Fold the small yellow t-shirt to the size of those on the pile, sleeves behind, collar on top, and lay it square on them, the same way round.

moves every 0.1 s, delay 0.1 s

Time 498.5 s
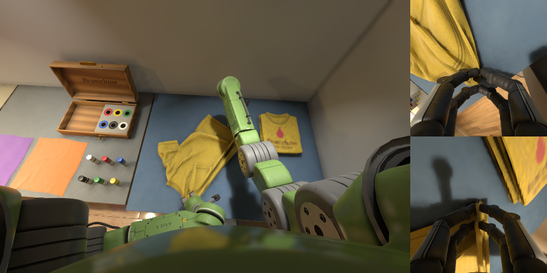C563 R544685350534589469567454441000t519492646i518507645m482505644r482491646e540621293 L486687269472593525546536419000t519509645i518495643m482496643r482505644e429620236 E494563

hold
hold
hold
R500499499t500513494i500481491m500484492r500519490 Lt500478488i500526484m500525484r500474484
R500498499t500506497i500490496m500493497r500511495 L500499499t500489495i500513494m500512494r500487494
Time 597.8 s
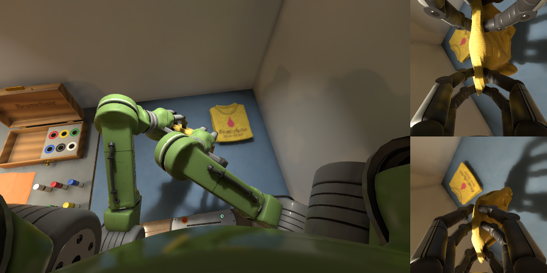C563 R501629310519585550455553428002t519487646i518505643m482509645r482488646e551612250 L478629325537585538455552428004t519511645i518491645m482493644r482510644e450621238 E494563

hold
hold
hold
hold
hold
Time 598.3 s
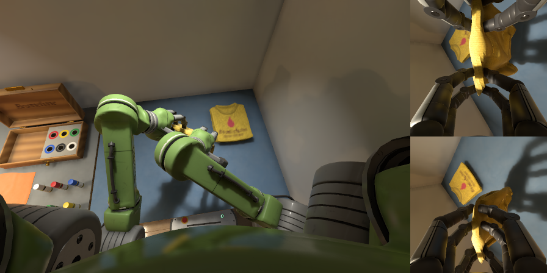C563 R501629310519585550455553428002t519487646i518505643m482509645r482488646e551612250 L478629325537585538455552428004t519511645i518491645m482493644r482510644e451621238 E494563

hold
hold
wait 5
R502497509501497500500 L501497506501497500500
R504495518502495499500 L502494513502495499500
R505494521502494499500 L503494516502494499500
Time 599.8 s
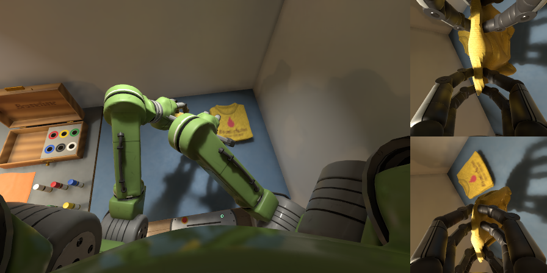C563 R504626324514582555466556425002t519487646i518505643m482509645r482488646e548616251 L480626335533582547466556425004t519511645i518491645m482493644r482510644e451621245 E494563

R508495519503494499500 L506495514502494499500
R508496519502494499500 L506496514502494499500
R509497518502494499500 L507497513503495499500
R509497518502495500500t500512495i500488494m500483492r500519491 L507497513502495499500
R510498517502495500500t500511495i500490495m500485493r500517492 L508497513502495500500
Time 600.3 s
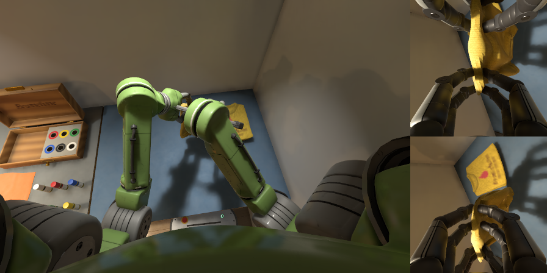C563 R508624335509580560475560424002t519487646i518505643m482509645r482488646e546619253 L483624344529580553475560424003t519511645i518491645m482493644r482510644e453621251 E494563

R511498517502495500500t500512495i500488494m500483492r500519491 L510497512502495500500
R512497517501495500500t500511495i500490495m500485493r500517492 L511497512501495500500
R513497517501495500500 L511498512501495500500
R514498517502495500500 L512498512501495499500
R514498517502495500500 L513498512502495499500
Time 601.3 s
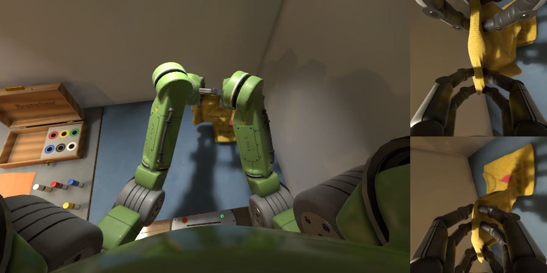C563 R522622356497577563490563423002t519488646i518505643m482509645r482488646e545622260 L495622359518578560489562423003t518511645i518491645m482493644r482510644e460619264 E494563

R513499517501495500500 L513499512501495499500
R513499517501495500500 L513499513501495499500
R513499517501496500500 L512499513501495500500t500478488
R512498518501496500500 L511499513501495500500
R511498518501496500500 L511499513501496500500
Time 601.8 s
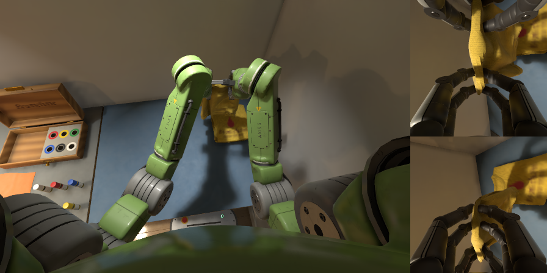C563 R529622366492577564497564423002t519488646i518505643m482509645r482488646e546621266 L502622367512577563497564423003t518511645i518491645m482493644r482510644e465616270 E494563

R511499518501496500500 L511498514501496500500
R511499517501496500500 L511499514501496499500
R510499518501496500500 L510499514501497499500
R510499518500496500500 L510499514500497500500
R510499518500496499500t499512494i500488494m500483492r500519491 L510499515500496500500
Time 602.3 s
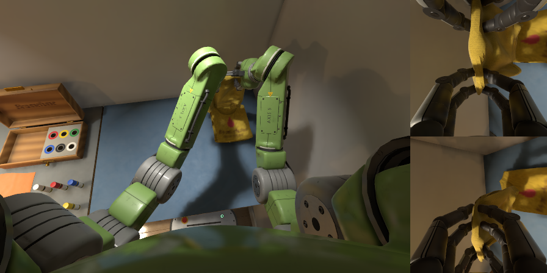C563 R535622377486576563503564423002t519488646i518505643m482509645r482488646e547620275 L508622375508576564503564423003t518511645i518491645m482493644r482510644e471613277 E494563

R510499518501496499500t499511495i500490495m500485493r500517492 L510500515501496500500
R510499519501497500500 L510500514501496500500
R510499518501497500500m500485494 L510499514500496499500
R510499518501496500500t500512495i500488494m500483492r500519491 L510499515500496499500
R508500517500496500500t500511495i500489495m500485493r500517492 L509499514501497500500
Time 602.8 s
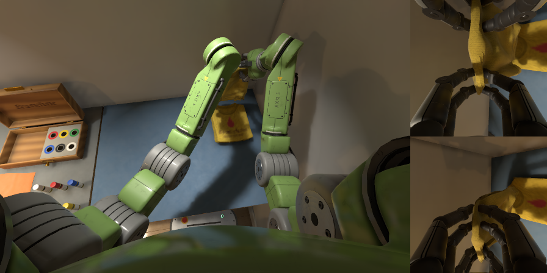C563 R541622388482576562509564424002t518488646i518505643m482509645r482488646e550617284 L514622384503577564509564424003t518511645i518491645m482493644r482510644e477608284 E494563

R505499510t500512495i500488494m500483492r500519491 L505499508501498500500
R501499502t500511495i500489495m500485493r500517492
hold
hold
hold
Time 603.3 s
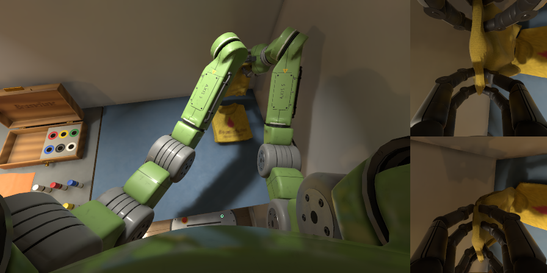C563 R543623393480576561511564424001t519488646i518505643m482509645r482489646e551615288 L516623388500576565511564424003t518511645i518491645m482493644r482510644e479605287 E494563

hold
L499500500
R498499499
L498499498
hold
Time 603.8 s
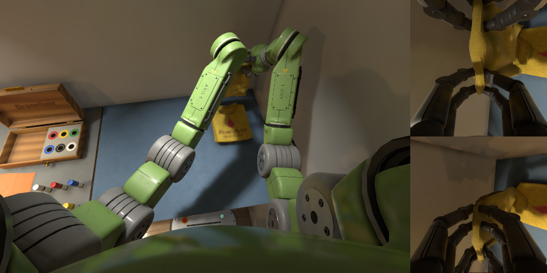C563 R543623393480576561511564424001t519488646i518505643m482509645r482489646e551615288 L516623389501576565511564424003t518511645i518491645m482493644r482510644e479605287 E494563

hold
hold
hold
hold
L499499499
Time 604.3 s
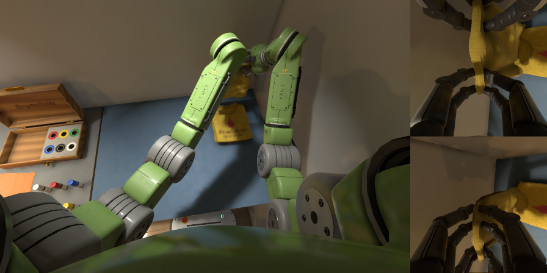C563 R543623393480576561511564424001t519488646i518505643m482509645r482489646e551615289 L516623389501576565511564424003t518511645i518491645m482493644r482510644e479605287 E494563

hold
hold
hold
hold
hold
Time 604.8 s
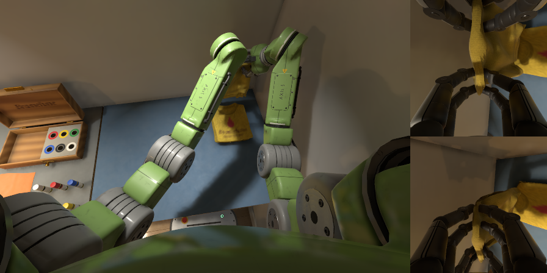C563 R543623393480576561511564424001t519488646i518505643m482509645r482489646e551615288 L516623389501576565511564424003t518511645i518491645m482493644r482510644e479605287 E494563

hold
hold
hold
hold
hold
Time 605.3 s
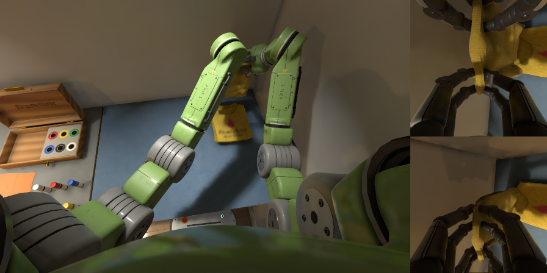C563 R543623393480576561511564424001t519488646i518505643m482509645r482489646e551615288 L516623389501576565511564424003t518511645i518491645m482493644r482510644e479605287 E494563

hold
hold
hold
hold
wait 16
R497501504 L497501504
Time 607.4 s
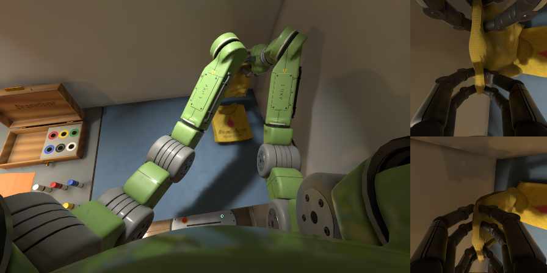C563 R543623393480576561511564424001t519488646i518505643m482509645r482489646e551615288 L516623389501576565511564424003t518511645i518491645m482493644r482510644e479605287 E494563

R495503509 L495503510
R495505511 L495505512
R495506511 L495506511
R496505509 L495506508
R497505507501500500500 L496506507
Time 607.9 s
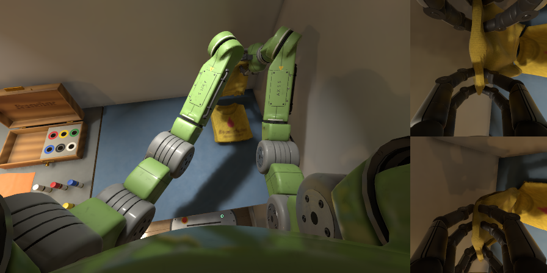C563 R541625398480577561511564424001t519488646i518505643m482509645r482489646e551615292 L515625394500576565511564424003t518511645i518491645m482493644r482510644e479604290 E494563

R497506505 L497506505
R498507504 L498506504
R498508504 L498508504
R498508504 L498509504500499499500
R498510503 L498510503
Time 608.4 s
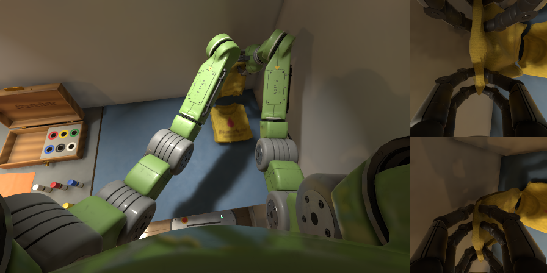C563 R540629402480576562511564424001t519488646i518505643m482509645r482489646e550615293 L514629398500576565511564424003t518511645i518491645m482493644r482510644e478605292 E494563

R499510502 L498510503
R499511502499500500500 L499510502
R499512501 L499512501499500500500
R498512501 L499513500
R499512500 L499511500
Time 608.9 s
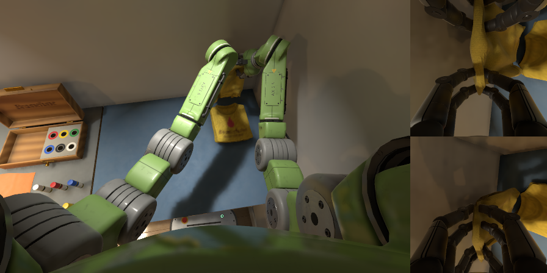C563 R540636404480577561511563423001t519488646i518505643m482509645r482489646e550616294 L513636400500577564512563424003t518511645i518491645m482493644r482510644e478605293 E494563

R499507499 L499507499
hold
L499499498
hold
hold
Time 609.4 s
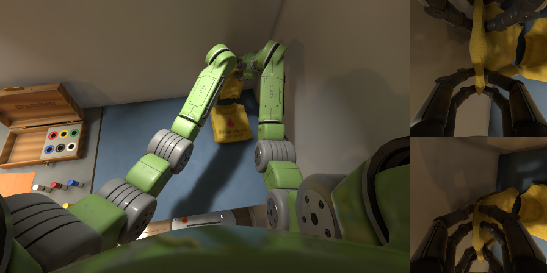C563 R540640404480577561511563424001t519488646i518505643m482509645r482489646e550618293 L513639400500577564512563423003t518511645i518491645m482493644r482510644e478606292 E494563

L499499499
hold
hold
hold
hold
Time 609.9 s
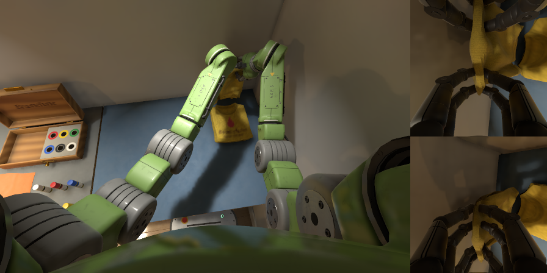C563 R540640404480577561511563424001t519488646i518505643m482509645r482489646e550618293 L513639400500577564512563423003t518511645i518491645m482493644r482510644e478606292 E494563

hold
hold
hold
hold
hold
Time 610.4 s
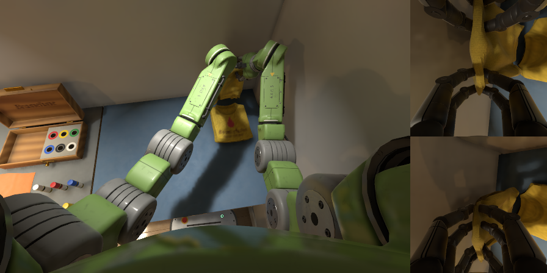C563 R540639404480577561511563424001t519488646i518505643m482509645r482489646e550618293 L513639400500577564512563423003t518511645i518491645m482493644r482510644e478606292 E494563

hold
hold
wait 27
R499503498499499499500e500504503 L499504498e500498501
R499508497e500506503 L499508497499500499500
R499509497499500500500 L499510497
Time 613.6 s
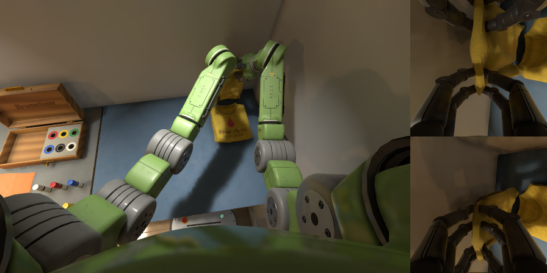C563 R540640404480578560512563423001t519488646i518505643m482509645r482489646e550618293 L513641400501577563512563423003t518511645i518491645m482493644r482510644e478606292 E494563

R500509496499500500500 L499508496499501500500
R500507496 L500508495
R500506495499500499500 L500506495
R500505494 L500505494499500499500
R500504493499500500500 L500504493
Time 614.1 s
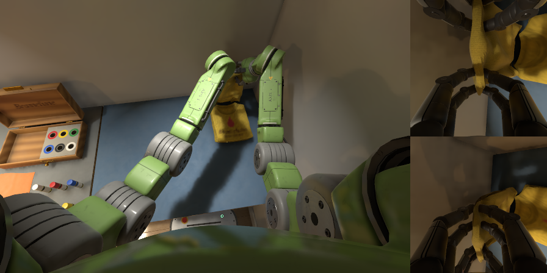C563 R541645402481579558513561422001t519488646i518505643m482509645r482489646e550620292 L513645398501578562511561422003t518511645i518491645m482493644r482510644e477607291 E494563

R500503492 L500504492
R500503491499500500500 L500504491499500500500
R500502490 L500503490
R501502489499500500500 L501502489499499500500
R501503489 L501503488
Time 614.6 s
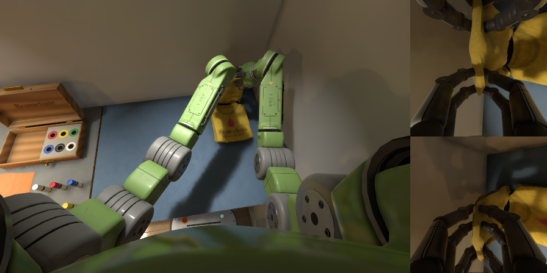C563 R541647398481580557512560421001t519488646i518505643m482509645r482489646e550621289 L514648394502580561512560421003t518511645i518491645m482493644r482510644e477609289 E494563

R501502489499500499500 L500501489499500499500
R501503489498500499500 L500502490
R500502490 L500502490499500500500
R500502490499499500500 L500503490498500500500
R501502490 L501503490
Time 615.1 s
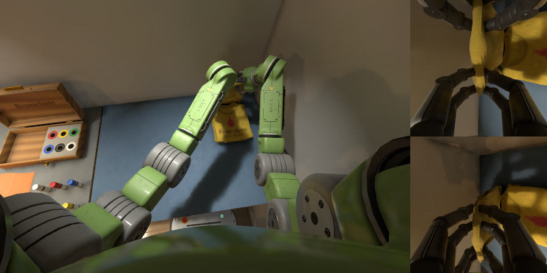C563 R542649392481581555513558420001t519488646i518505643m482509645r482489646e550623285 L515649388502581559512558420003t518511645i518491645m482493644r482510644e476612285 E494563

R501503490499500500500 L501503490499500500500
R500502490 L501502490499500500500
R500502490499500499500 L501501490499499499500
R501502490498500499500 L500503490
R500502490 L500502490499500500500
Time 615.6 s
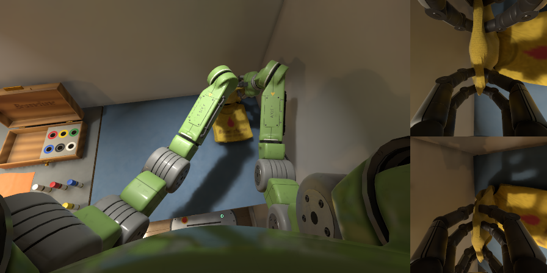C563 R543651387481582554513556418001t519488646i518505643m482509645r482489646e550625281 L516651383502582557513557419003t518511645i518492645m482493644r482510644e475613282 E494563

R500502490499500500500 L500502490498500500500
R501502491499500500500 L500502490
R501503490499500500500 L501502490499500500500
R500503490499500500500 L501503490499500500500
R500503490499500500500 L501503490499500499500
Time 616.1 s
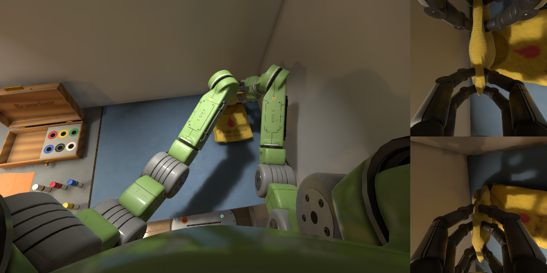C563 R543653382481583552513555417001t519488646i518505643m482509645r482489646e550626277 L516653378502583555512555417003t518511645i518492645m482493644r482510644e475615279 E494563

R500503490 L500503491499500499500
R501503491499500499500 L500504491499500500500
R501503491 L500503491
R500503491499500500500 L500504490499500500500
R500503491 L501504490
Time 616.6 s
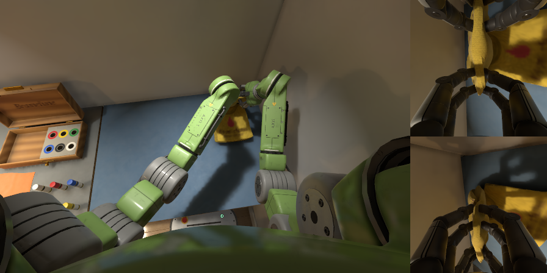C563 R544655378482584551513553416001t519488646i518505643m482509645r482489646e550627273 L517655374503584554512553416003t518511645i518492645m482493644r482510644e474616276 E494563

R501504490499499500500 L501503491r500469481
R501504490 L500504491499499500500
R500504491499500500500 L500504491
R500504491 L500504491499500499500
R500503492499500500500 L500504491
